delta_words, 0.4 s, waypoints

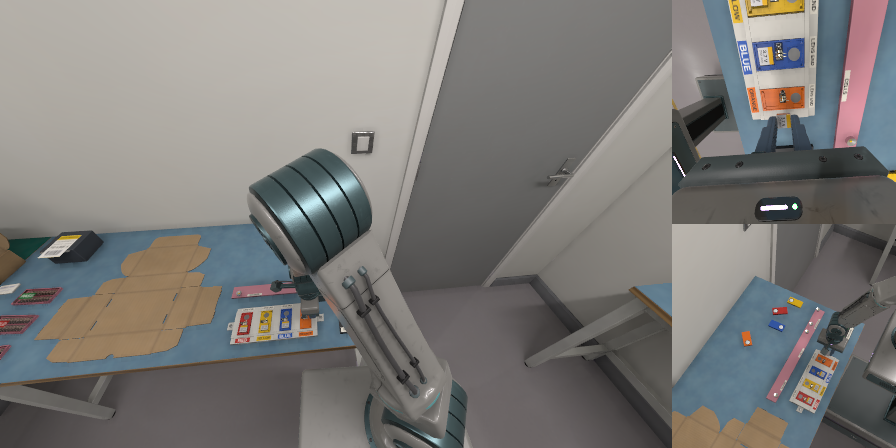R -74 675 330, 0 100 0, -11 0 99, 20. Base. Camera 733, 0 68 73, 100 0 0

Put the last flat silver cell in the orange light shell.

R left 21 down 20 near 20 cw 1 close 2 B500500500
